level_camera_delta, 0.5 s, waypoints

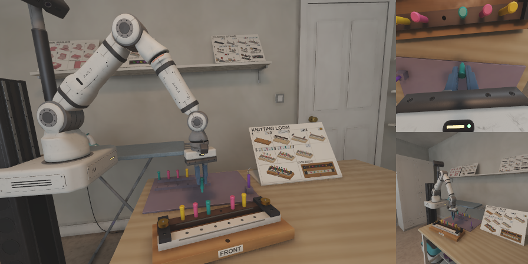R -3 282 637, 0 100 1, -97 0 -25, 14. Base. Camera 406, -1 15 99, 100 6 0

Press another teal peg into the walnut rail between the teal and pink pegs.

R555498409500500500486 B500500500
